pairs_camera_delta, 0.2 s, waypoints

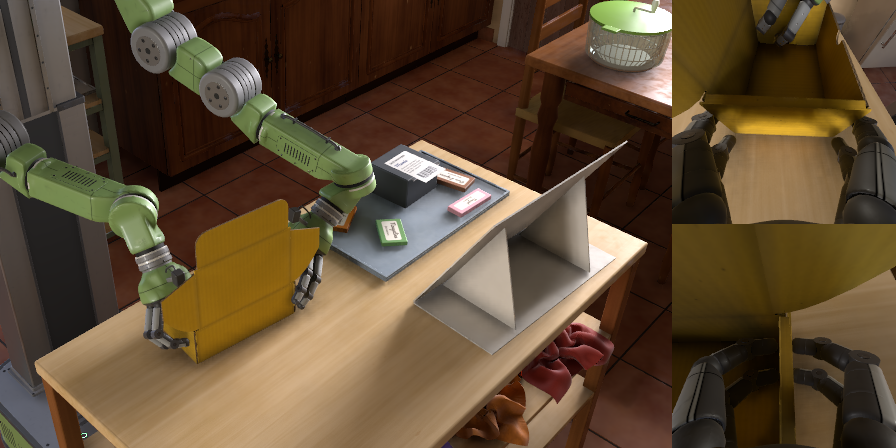R -256 212 1476, 37 92 9, -76 36 -54, 11, tips 19 -13 130, 18 14 130, -18 15 130, -18 -13 131. L -115 110 1615, -59 80 -4, -66 -45 60, 126, tips 19 79 145, 18 -77 145, -18 -67 148, -18 68 148. Base. Camera 1068, 3 -81 -59

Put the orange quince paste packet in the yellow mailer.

R: position x=+1 y=+1 z=+0 grip=-6 thumb thumb_x=+0 thumb_y=+0 thumb_z=+0 index index_x=+0 index_y=-5 index_z=+0 middle middle_x=+0 middle_y=-4 middle_z=+0 ring ring_x=+0 ring_y=+5 ring_z=+0 | L: position x=+1 y=+0 z=+0 rotation rx=+0.0 ry=+0.0 rz=+0.0 thumb thumb_x=+0 thumb_y=+2 thumb_z=-1 index index_x=+0 index_y=-2 index_z=-2 middle middle_x=+0 middle_y=-3 middle_z=+0 ring ring_x=+0 ring_y=+4 ring_z=+0 | base forward=+0 left=+0 turn_left=+0.0
